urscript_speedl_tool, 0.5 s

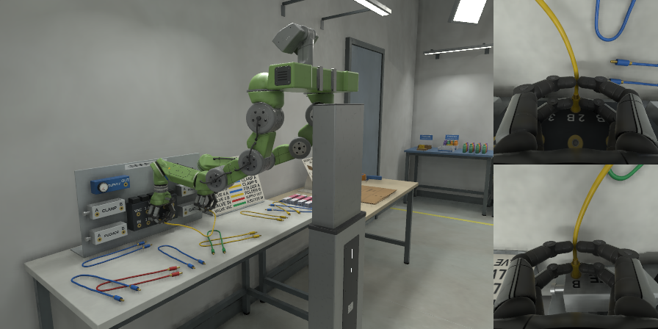R -220 510 1673, -4 100 4, -65 0 -76, 2, tips 19 -10 130, 18 8 130, -18 12 130, -18 -12 129. L -396 498 1466, -4 100 4, -65 0 -76, 0, tips 19 9 130, 18 -7 130, -18 -11 131, -18 13 131. Base. Camera 578, 0 16 99, 100 2 0

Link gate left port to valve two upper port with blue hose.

speedl(in_tool([0.019, 0.001, -0.033, 0.00, 0.00, 0.03]), a=5) # right
rq_move(214) # right
set_thumb([0.000, -0.010, 0.001]) # right
set_index([0.000, 0.013, 0.001]) # right
set_middle([0.000, 0.013, 0.002]) # right
set_ring([0.000, -0.013, 0.002]) # right
speedl(in_tool([0.020, -0.004, -0.032, 0.00, 0.00, 0.01]), a=5) # left
rq_move(213) # left
set_thumb([0.000, 0.010, 0.001]) # left
set_index([0.000, -0.014, 0.001]) # left
set_middle([0.000, -0.012, 0.001]) # left
set_ring([0.000, 0.012, 0.002]) # left
set_base([0.000, 0.000, 0.000])
